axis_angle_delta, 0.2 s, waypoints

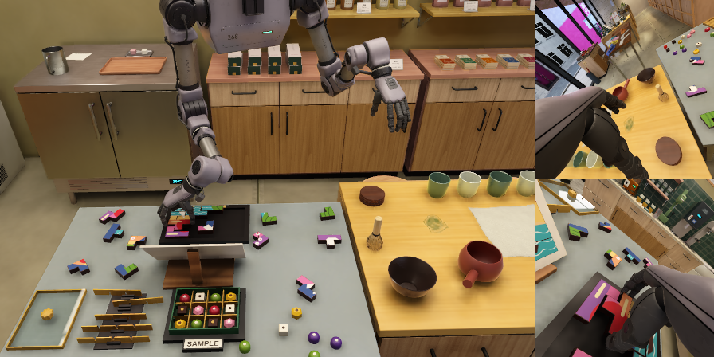R 307 -366 33, -1 0 -100, -39 -92 0, 71, tips 15 2 124, 24 87 126, 5 88 125, -12 43 55, -28 40 51. L 419 321 311, 0 0 -100, -100 0 0, 96, tips 15 12 123, 26 -105 124, 5 -106 125, -16 -106 122, -40 -102 103. Base. Camera 1419 -512 953, -76 32 -57, 40 92 -1

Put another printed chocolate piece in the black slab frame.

right position: 0.0 0.0 -0.3; gripper: 5.6; thumb: 0.0 0.8 0.0; index: 0.0 -0.4 0.0; middle: 0.0 -0.4 0.0; ring: 0.0 0.0 0.0; little: 0.0 0.0 0.0
left position: 0.0 0.0 0.0
base: 0.0 0.0 0.0
